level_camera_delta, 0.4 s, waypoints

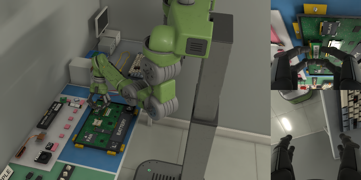R 245 999 1727, 0 100 0, -87 0 49, 126, tips 18 -74 147, 18 74 147, -18 74 147, -18 -74 147. L -179 1076 1210, -7 94 -32, 97 -1 -24, 23, tips 18 19 132, 18 -20 131, -18 -6 130, -18 6 130. Base. Camera 1109, 1 62 79, 100 -2 0

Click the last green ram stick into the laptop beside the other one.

R500500500500500500500r500500500 L501505500503500500485t500492496i500511495m500508495r500492495 B500500500
